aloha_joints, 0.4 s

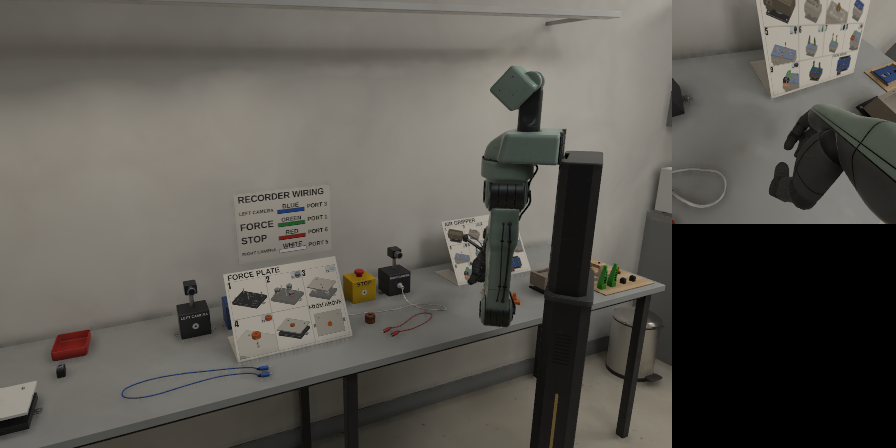R joints 77 0 126 9 -103 26, 243 -380 909, 30 29 -91, -1 -95 -31, 13, tips 22 34 129, 23 79 130, 8 52 90, -13 48 80. Torso joints 671. Base. Camera -137 1479 1707, 45 -85 -28, -88 -46 -3
[1.344, 0.004, 2.199, 0.158, -1.803, 0.446, 0.11, 0.022, 0.034, 0.129, 0.023, 0.079, 0.130, 0.008, 0.052, 0.090, -0.013, 0.048, 0.080, 0.671, 0.000, 0.000, 0.000]

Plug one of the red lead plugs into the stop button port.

[1.566, 0.022, 2.148, 0.191, -1.690, 0.134, 0.11, 0.022, 0.034, 0.129, 0.023, 0.079, 0.130, 0.008, 0.053, 0.089, -0.013, 0.049, 0.080, 0.671, 0.000, 0.000, 0.000]
